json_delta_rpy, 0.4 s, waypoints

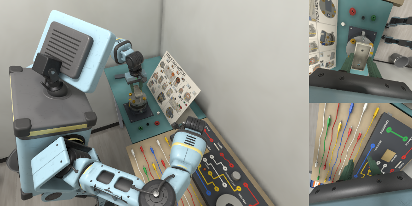R 496 -355 1013, -1 -1 -100, 86 52 -1, 42. L 468 101 1047, 0 0 -100, -99 13 0, 40. Base. Camera 158 -609 1794, 35 56 -75, 87 -50 3

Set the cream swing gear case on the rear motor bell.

{"right": {"position": {"x": 0.5, "y": 0.2, "z": -0.3}, "rotation": {"roll": 0.0, "pitch": 0.0, "yaw": 0.7}}, "left": {"position": {"x": -0.4, "y": -15.4, "z": -2.2}, "rotation": {"roll": -0.1, "pitch": 0.0, "yaw": -0.2}, "grip": 0.27}, "base": {"forward": -0.1, "left": -0.5, "turn_left": 0.0}}
